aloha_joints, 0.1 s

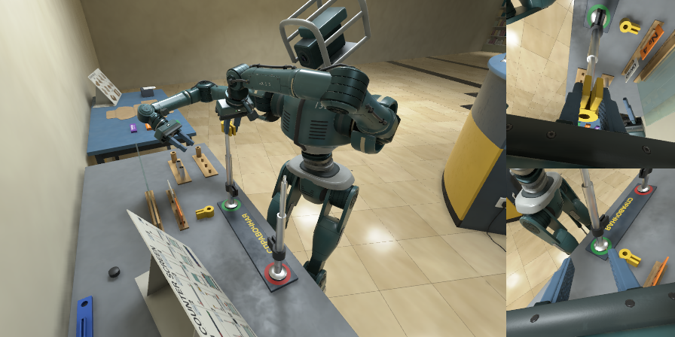R joints 79 81 -85 81 141 -106 72, 348 -392 260, -33 76 -56, 92 39 -1, 48. L joints 120 -1 -93 92 130 -63 -22, 303 -176 378, -15 -39 -91, 94 -34 -1, 23. Torso joints 425. Base. Camera 862 435 721, -63 -57 -52, -67 74 0
[2.102, -0.009, -1.627, 1.600, 2.267, -1.098, -0.388, 0.21, 1.372, 1.407, -1.479, 1.411, 2.468, -1.841, 1.259, 0.44, 0.425, 0.000, 0.000, 0.000]

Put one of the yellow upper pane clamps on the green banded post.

[2.069, -0.009, -1.667, 1.640, 2.227, -1.042, -0.378, 0.00, 1.371, 1.405, -1.480, 1.410, 2.467, -1.840, 1.258, 0.44, 0.426, 0.000, 0.000, 0.000]
